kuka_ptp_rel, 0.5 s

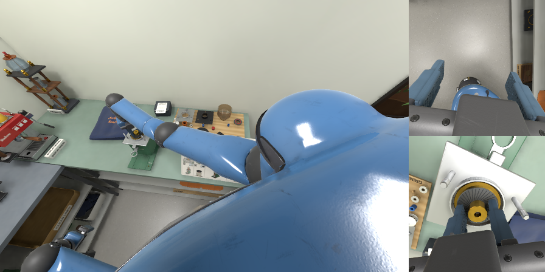R joints -17 59 37 0 -96 -152, 702 -24 1004, 1 0 -100, 18 98 0, 35. L joints 30 -12 128 0 -96 0, 375 387 920, 29 18 -94, 50 -86 -1, 94. Torso joints 721. Base. Head -38 55. Camera 87 -44 1636, 45 -35 -82, -62 -79 0

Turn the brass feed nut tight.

R: PTP_REL {A1 0.00, A2 0.00, A3 0.03, A4 0.03, A5 -0.01, A6 2.96}
R: GRIP(19.2)
L: PTP_REL {A1 -0.06, A2 -0.03, A3 0.05, A4 -0.03, A5 0.00, A6 0.05}
